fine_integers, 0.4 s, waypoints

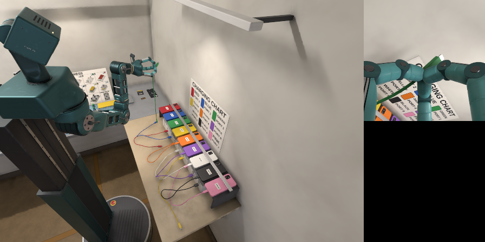R 350 500 538, 90 42 -11, 42 -76 50, 0, tips 0 -9 136, 5 3 134, -9 5 137. Base. Camera 445 -524 1016, 5 74 -67, 100 -4 3
34953,49956,53759,20398,10635,20487,21,0,-932,13629,527,304,13411,-850,491,13681,0,0,0

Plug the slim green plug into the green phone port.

33976,50499,47759,21003,8812,19131,358,0,531,12511,-1078,-598,11898,1132,-699,11758,-1,-2,4
